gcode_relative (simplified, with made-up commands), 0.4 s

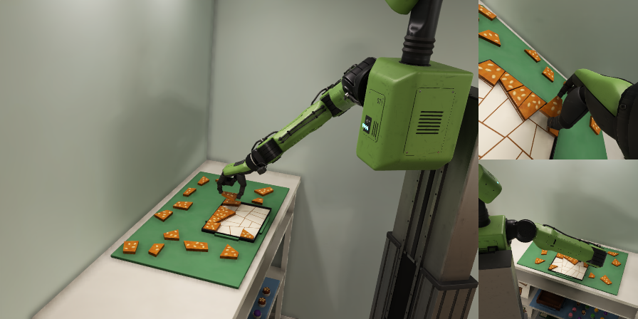R 346 -498 925, 7 -15 -99, 89 -43 13, 34, tips 15 12 124, 15 78 126, 6 44 68, -10 41 60. Base. Camera 664 936 1618, -22 -91 -36, -98 21 7

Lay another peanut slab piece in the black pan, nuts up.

G91 G1 X-1.5 Y0.3 Z-14.6 A-0.1 B-0.1 C0.2 S18.8
